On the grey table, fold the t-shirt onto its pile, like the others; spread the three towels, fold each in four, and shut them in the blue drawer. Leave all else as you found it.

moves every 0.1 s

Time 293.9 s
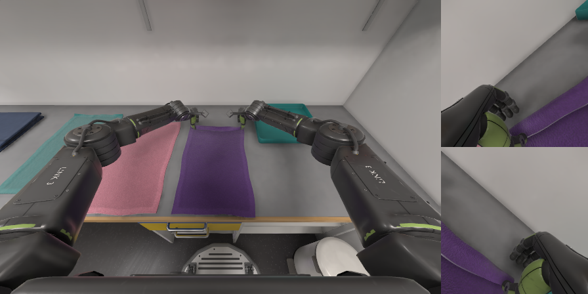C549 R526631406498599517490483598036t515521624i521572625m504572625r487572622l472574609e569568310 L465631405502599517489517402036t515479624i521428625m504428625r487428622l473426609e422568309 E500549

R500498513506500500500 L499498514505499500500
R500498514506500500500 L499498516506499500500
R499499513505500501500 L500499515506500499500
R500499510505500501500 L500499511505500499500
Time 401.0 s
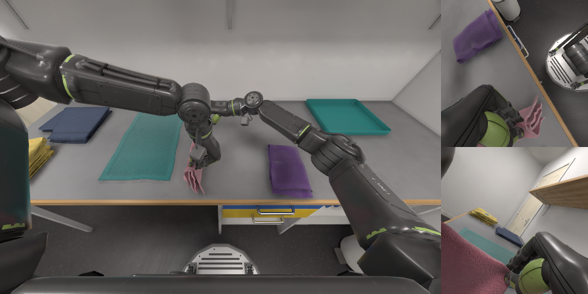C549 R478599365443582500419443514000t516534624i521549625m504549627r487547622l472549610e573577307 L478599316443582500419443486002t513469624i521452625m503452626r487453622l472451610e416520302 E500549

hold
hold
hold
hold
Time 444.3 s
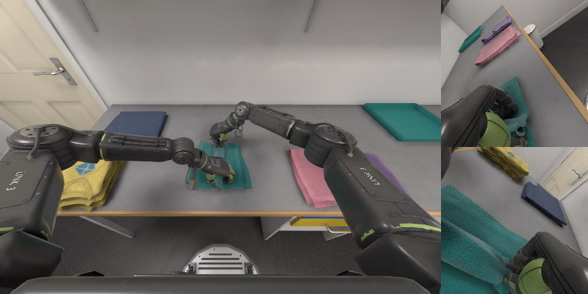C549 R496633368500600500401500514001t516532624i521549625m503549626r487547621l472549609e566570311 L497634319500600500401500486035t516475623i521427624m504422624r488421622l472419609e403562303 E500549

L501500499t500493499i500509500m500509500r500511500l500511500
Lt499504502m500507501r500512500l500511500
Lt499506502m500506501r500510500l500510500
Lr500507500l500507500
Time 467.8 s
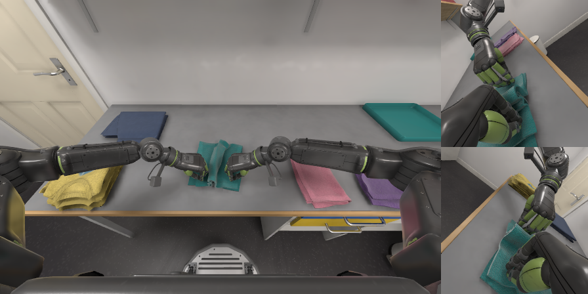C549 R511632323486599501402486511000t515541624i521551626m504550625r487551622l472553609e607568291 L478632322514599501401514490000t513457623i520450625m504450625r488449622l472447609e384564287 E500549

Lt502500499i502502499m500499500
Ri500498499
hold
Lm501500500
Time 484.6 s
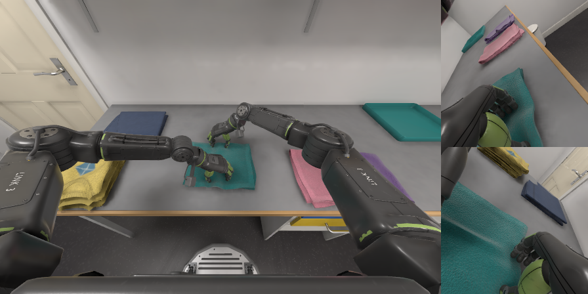C548 R497635370499600500401499514048t515514625i521577626m504576625r487576622l473579609e565571311 L496635323502600501401502486057t515491625i521419625m504419625r487420622l473417609e402562303 E500549

R500503498t500505500i500494500m500495500r500495500l500496500 Li500505500m500505500r500505500l500504500
Rt500505500i500494500m500495500r500495500l500496500 Li500505500m500505500r500506500l500504500
Rt500505500i500495500m500495500r500495500l500496500 Lt499495500i500505500m500505500r500506500l500504500
Rt500506500i500493500m500495500r500494500l500496500 Li500506500m500505500r500506500l500504500
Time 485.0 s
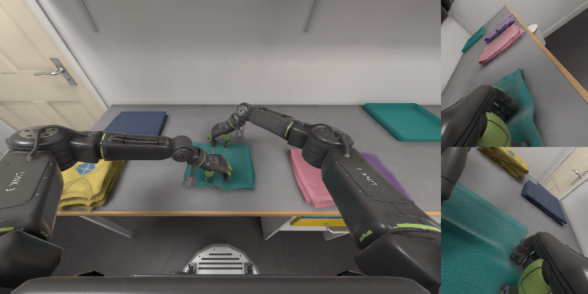C548 R497635370499600500401499514042t515515625i521572626m504571625r487570622l473574609e565571311 L496635323502600501401502486053t516491625i521424626m504424625r487427622l473422609e402562303 E500549

Ri500493500m500495500r500494500l500496500 Lt499500500i500506500m500505500r500506500l500504500
Rt500507500i500493500m500495500r500494500l500496500 Li500506500m500505500r500506500l500504500
Rt500507500i500492499m500495500r500494500l500495500 Li500507500m500506500r500506500l500504500
Rt500508500i500491499m500495500r500494500l500495500 Li500507500m500506500r500506500l500504500
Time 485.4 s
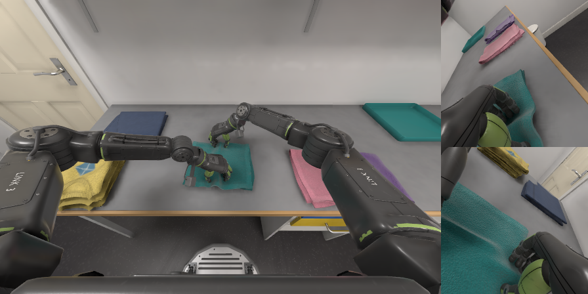C548 R497635370499600500401499514034t515517625i521567626m504565625r487562622l472569609e565571311 L496635323502600501401502486048t516492625i521429626m504429626r487434622l473427609e402562303 E500549

Rt500503499i500492499m500495500r500494500l500495500 Li500507500m500506500r500506500l500504500
Ri500493499m500495500r500494500l500494500 Li500508500m500506500r500506500l500505500
Ri500493500m500494500r500494500l500494500 Li500508499m500506499r500506499l500505500
Ri500494500m500494500r500494500l500494500 Li500509499m500507499r500506499l500505500
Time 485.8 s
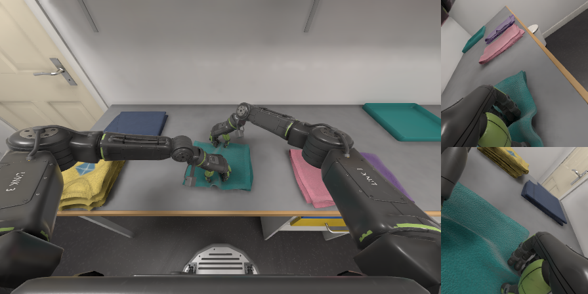C548 R497635370499600500401499514027t515517624i521560626m504559626r487555622l472562610e565571311 L496635323503600501401503486042t516492625i521436626m504435626r487442622l473433609e402562302 E500549

Ri500493499m500494499r500494500l500494500 Li500509499m500506499r500506500l500505500
Ri500491499m500494499r500494500l500494500 Lm500505500r500505500l500505500
Ri500492499m500494500l500494500 Lt499499500i500508499m500505500r500505500l500506500
Ri500492498m500495500l500494500 Li500508499m500505500r500506500l500506500
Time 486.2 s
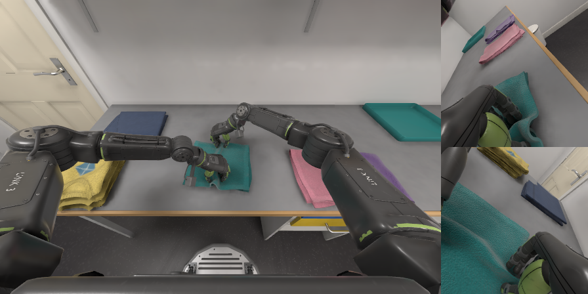C548 R497635370498600500401498514021t515517624i521554627m504553626r487548622l472555610e565571311 L496635323503600501401503486035t516492625i521443626m504441626r487448622l472439609e402562302 E500549

R501504499500500500500i500493498m500495500l501494500 Li500508499m500506500l500506500
Rt501514498i499492497m500498498 Li499507499m500506500l500506500
Rt502532492i498485493m501494496 Li499507499m500506500l500506500
R502503498t504546483i497477488m501490494 Lm500507499l500506500
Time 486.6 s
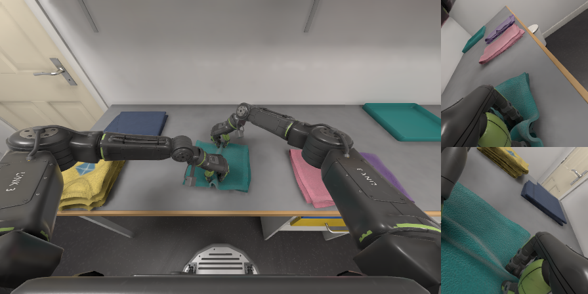C548 R497635370499600500401499514009t516524624i521547624m504548624r487547622l473549610e565571311 L496635323503600501401503486029t516492625i521450626m504446626r487452622l472447610e402562303 E500549

Rt505545480i497477487m501489494 Lm500507499
Rt505543480i497476487m501488494 Lt500481499i500504499m500504498
Rt505543479m501486493 Lt501462493i499513494m501508495
Rt506544478 Lt504447483i497521489m502513493
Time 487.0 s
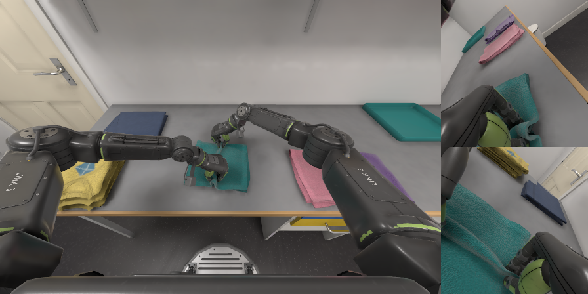C548 R497635370498600500401498514004t515528624i521546624m504548625r487547622l473549610e565571311 L496635323502600501401502486013t515481624i520456623m504451625r487453622l472451610e402562302 E500549

R500503499t506545478m502487493 Lt505451479i497521488m502514493
Lm502514493
Rt506545477 Lt505454479
Rt506546477 Lt505454478
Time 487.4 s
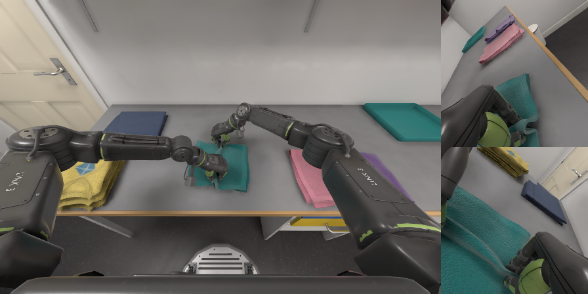C548 R497635370499600500401499514004t515528624i521546624m503547625r487547622l473549610e565571311 L496635324502600501401502486006t516475624i521456623m504453625r487453622l472451610e402562302 E500549

Lt505453478
hold
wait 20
R500499498 L501499497
R500495498e501493502 L501495497499500500500
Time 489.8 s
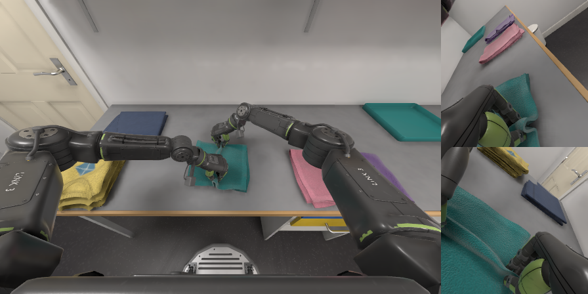C549 R497635370499600500401499514003t515529624i521547625m503548625r487547622l473549610e565571311 L496635323502600501401502486006t516474624i521454624m505453625r487453622l472451610e402562302 E500549

R500491498e501493502 L501492497499500501500
R500487498500500499500e501493501 L500489497
R500486498 L501487497
R500486499 L500487498500500501500e502490502
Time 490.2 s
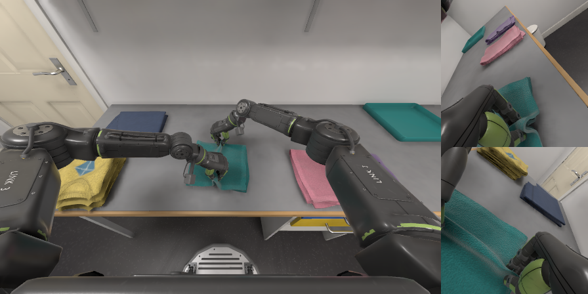C549 R497630369500600500401500514003t515529624i521547625m503548625r487547622l473549610e567567311 L496631322501600500401501486006t516474624i521454624m505453625r487453622l472451610e402560302 E500549

R500487499 L500488499
R500489499 L501490498
R500493499 L501494498
hold
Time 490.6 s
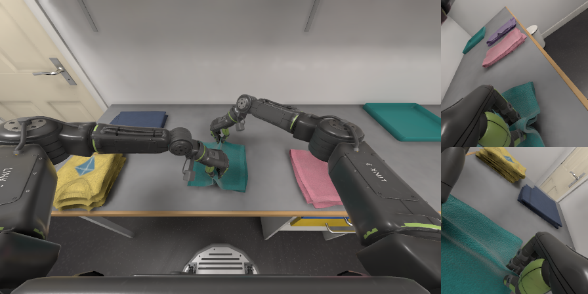C549 R497626369500600500401500514003t515529624i521547625m503548625r487547622l473549610e567565311 L496627322501600500401501486005t516474624i521454624m505453625r487453622l472451610e402556302 E500549

L500499499
hold
R500498499 L500498499500500501500
R499493498500500501500 L502494498
R498488497500500502500 L503489497500500502500
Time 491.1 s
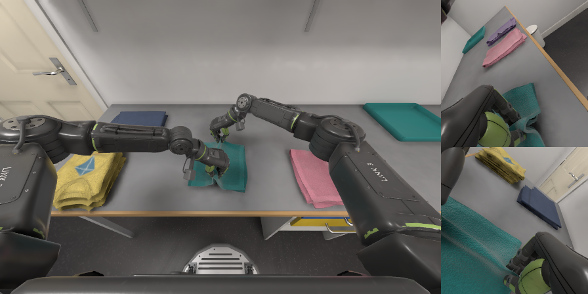C549 R496625369499600500401499514003t515529624i521547625m503548626r487547622l473549610e568565311 L496625322500600500401500486005t516474624i521454624m505453625r487453622l472451610e402556302 E500549

R497486496500500502500 L504485496500500503500
R497484495500500503500 L504483495500500503500
R497483495500500503500 L504481494500500503500
R497482494500500503500 L503480494500500504500
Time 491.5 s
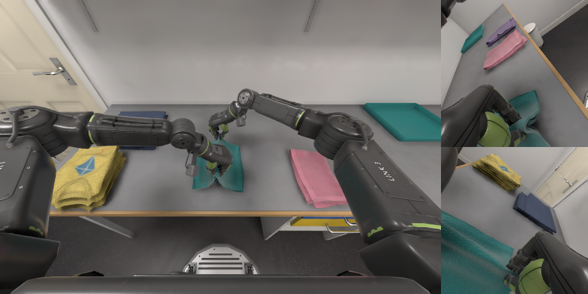C549 R494618367495600500401495514003t515529624i521548625m503548626r487547622l473549610e570563311 L498618321495600500401495486005t516474624i521454624m505453625r487453622l472451610e404551303 E500549

R496480493500500504500e507492499 L502480493500500505500
R497478493500500506500e508494499 L502479492499500505500
R498476492500500508500e512496497 L501476491499500507500
R498474490500500509500 L500474490500500510500
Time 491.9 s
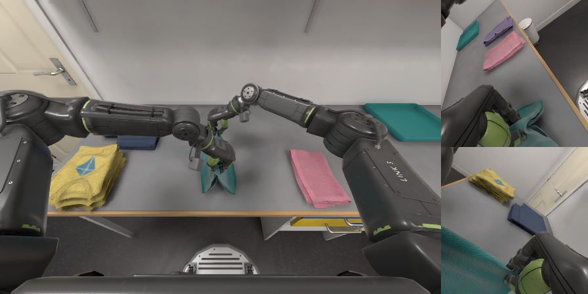C549 R493609364485599500402485514003t515530624i521548625m503548626r487547622l473549610e575560310 L497609318485599500402485486005t516474624i521455624m505453625r487453622l472451610e407544305 E500549

R499474489500500510500 L499474488500501511500
R499475489500500510500 L499475488500501510500
R499480490500500510500 L498480489500500510500e514478501
R499486491500500510500 L498486491500500510500e515480501
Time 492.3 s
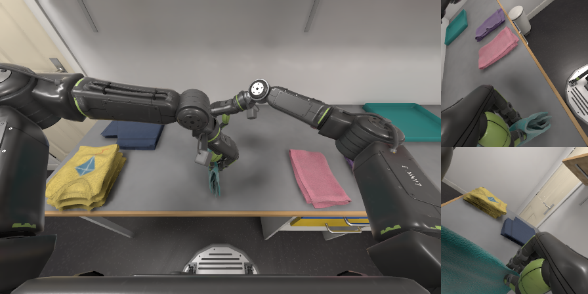C549 R491599360470595500406470514003t516531624i521549625m503549626r487547622l473549610e582561308 L496599313470595501405470486005t516474624i521455624m505454625r487453622l472451610e412533305 E500549

R499493493500500511500 L499493492499500511500e519484503
R500498494500500513500 L500498493499499513500
R501502495500500513500 L501501495500500514500
R501504496500500513500 L501503495500500513500t505454477
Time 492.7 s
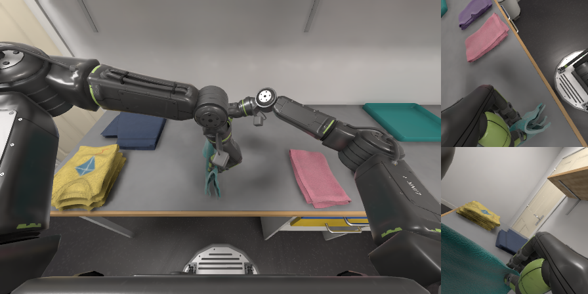C549 R490599358453588500413453514003t516531624i521550625m503550627r487547622l473549610e586569304 L495598311452588500413453487005t516474624i521455624m505454624r487453622l472451610e422527307 E500549

R500504497500500512500 L501505496500500511500
R500505497500500510500i496473485 L500506497500500510500
R500503498500500506500 L499503497500500506500
L499500498
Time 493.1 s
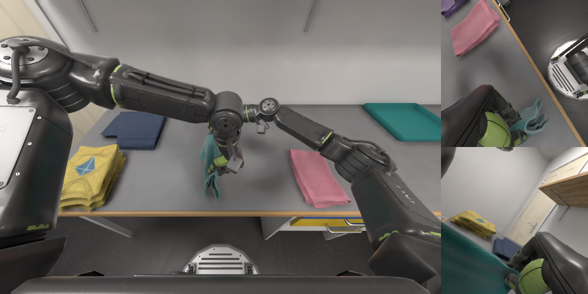C549 R490600357442582500419443514003t516532623i521550626m503550627r487547622l473549610e587577301 L495600310443582500419443486005t516474624i521455624m505455624r487453622l472451610e429526308 E500549

hold
hold
hold
hold
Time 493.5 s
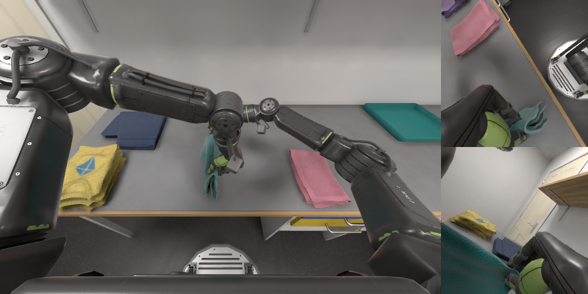C549 R490600357443582500419443514003t516532623i521550626m503550627r487547622l473549610e587577301 L495600311443582500419443487005t516474624i521455624m505455624r487453622l472451610e430526308 E500549

hold
hold
hold
hold
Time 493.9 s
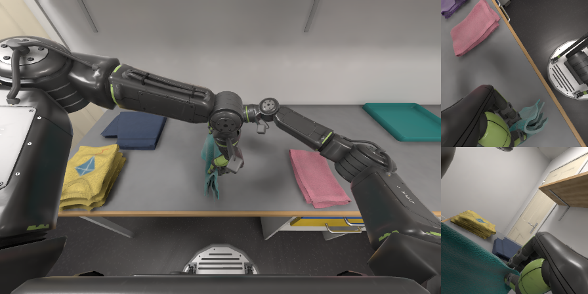C549 R490600357443582500419443514003t516532623i521550626m503550627r487547622l473549610e587577301 L495600311443582500419443487005t516474624i521455624m505455624r487453622l472451610e430526308 E500549

hold
hold
hold
hold
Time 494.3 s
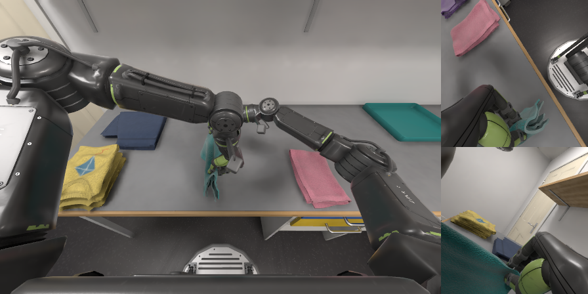C549 R490600357443582500419443514003t516532623i521550626m503550627r487547622l473549610e587577301 L495600311443582500419443487005t516474624i521455624m505455624r487453622l472451610e430526308 E500549

hold
hold
hold
hold
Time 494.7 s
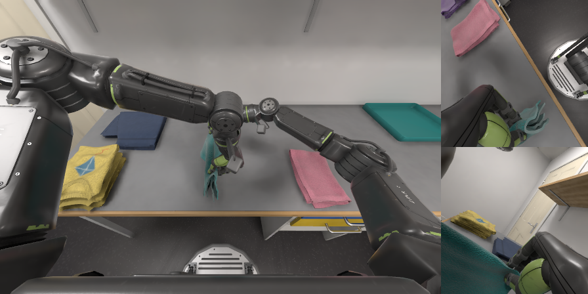C549 R490600357443582500419443514003t516532623i521550626m503550627r487547622l473549610e587577301 L495600311443582500419443487005t516474624i521455624m505455624r487453622l472451610e430526308 E500549

hold
hold
hold
hold
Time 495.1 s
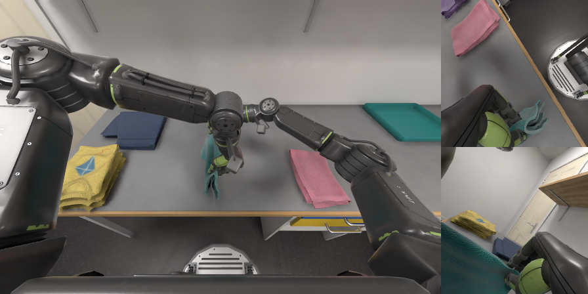C549 R490600357443582500419443514003t516532623i521550626m503550627r487547622l473549610e587577301 L495600311443582500419443487005t516474624i521455624m505455624r487453622l472451610e430526308 E500549

hold
hold
hold
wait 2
R500500499 L500500499
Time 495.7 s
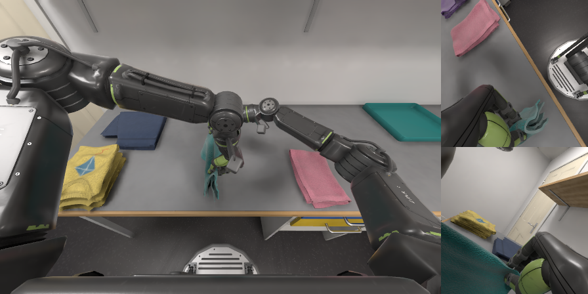C549 R490600357443582500419443514003t516532623i521550626m503550627r487547622l473549610e587577301 L495600311443582500419443487005t516474624i521455624m505455624r487453622l472451610e430526308 E500549

R504506499 L504506499
R508512499e503505497 L509513499
R513514499 L513515499
R517514500 L517513499
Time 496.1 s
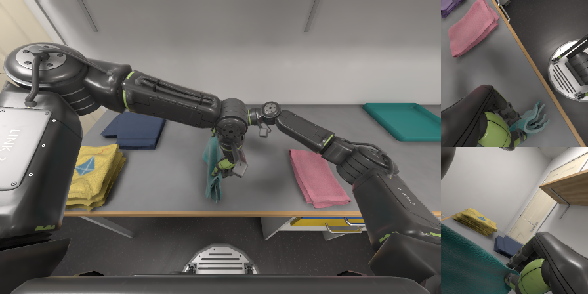C549 R494605357443582500419443514003t516532623i521550626m503550627r487547622l473549610e589579300 L498605311443582500419443487005t516474624i521455624m505455624r487453622l472451610e434528310 E500549

R521511499 L522510498
R525508499 L525508499e527505503
R527507499 L526507499
R527507499 L526508499
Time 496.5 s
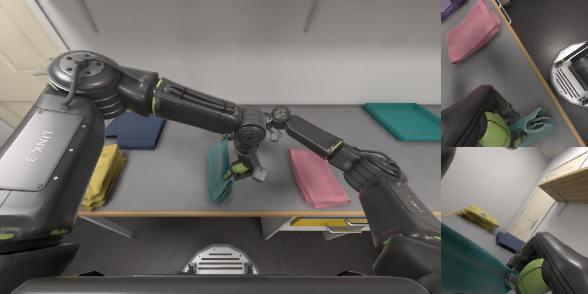C549 R504610357443582500419443514003t516532623i521550626m503550627r487547622l473549610e594582295 L509609311443582500419443487005t516474624i521455624m505455624r487453622l472451610e445531311 E500549

R525508499 L525508499e524516502
R522508500e508501494 L522508499m501511494e520521503
R518508500 L518507498e515524503
R515505500 L515506499e512522502
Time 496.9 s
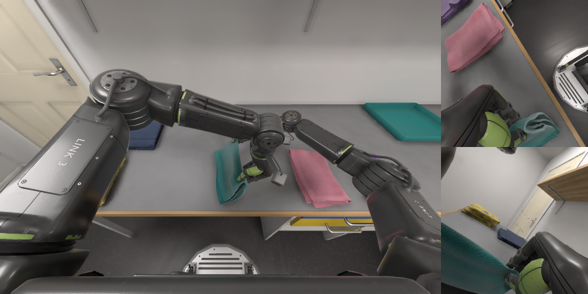C549 R515614357443582500419443514003t516532623i521550626m503550627r487547622l473549610e597583292 L519613310443582500419443487005t516474624i521455624m504455624r487453622l472451610e453540312 E500549

R508503499 L508504499e509512500
Lt505453477e502505500
hold
hold
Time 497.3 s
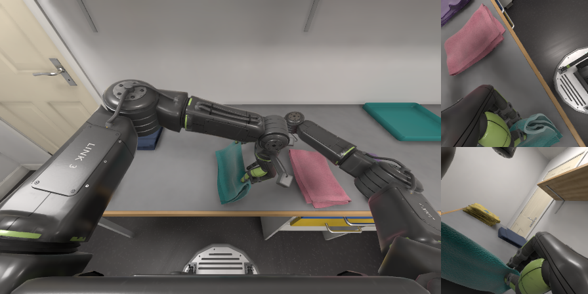C549 R517614357443582500419443514003t516532623i521550626m503550627r487547622l473549610e598583291 L521614311443582500419443487005t516474624i521455624m504455624r487453622l472451610e455543313 E500549

L499499499
hold
R499499499
R498499499
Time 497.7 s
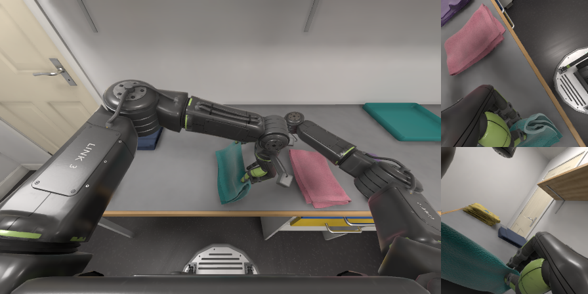C549 R517614357443582500419443514003t516532623i521550626m503550627r487547622l473549610e598583291 L521614311443582500419443487005t516474624i521455624m504455624r487453622l472451610e455543312 E500549

hold
hold
hold
R505503499501500499500 L505504499e505510500
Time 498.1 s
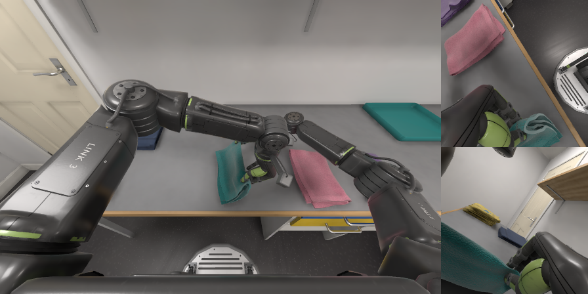C549 R517615357443582500419443514003t516532623i521550626m503550627r487547622l473549610e598583291 L522615311443582500419443486005t516474624i521455624m504455624r487453622l472451610e455543312 E500549

R512508499 L512509499500500499500e509521500
R516512500500500498500 L515512499500500498500e509527500
R516513499500500497500 L516512499500500497500
R515513499500500497500 L515514499500500497500e510526497
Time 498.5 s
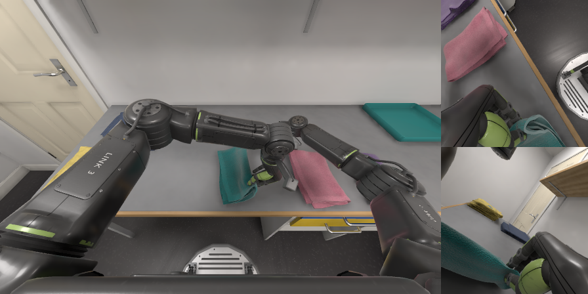C549 R524621357446584500417446514003t516532623i521550626m503550627r487547622l473549610e599584290 L529621311446584500417446487005t516474624i521455624m504455624r487453622l472451610e459553312 E500549

R514514499500500496500 L514515498500500496500e506530497
R513513499500500495500 L512514499501499495500e503528497
R512513499500500495500 L511513499501499495500e503526496
R510511500500500495500 L510512499500500495500e502521496
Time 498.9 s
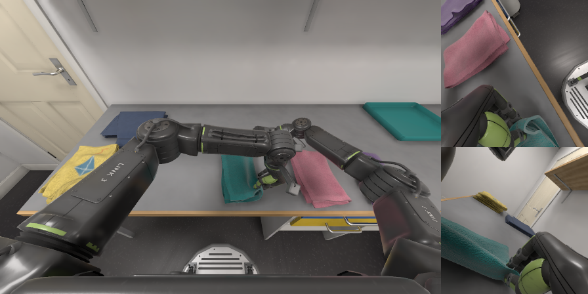C549 R530627357452587500413452514003t516532624i521550625m503550627r487547622l473549610e600584289 L535627310452588500413452486005t516474624i521455624m504455624r487453622l472451610e461564311 E500549

R508511500500500495500 L508511499500500495500e500519496
R505509499501500495500m503484491 L506509499500500495500e499518496
R504506499501500496500 L504506499501500496500e498514497
R502503499500500497500 L501504499
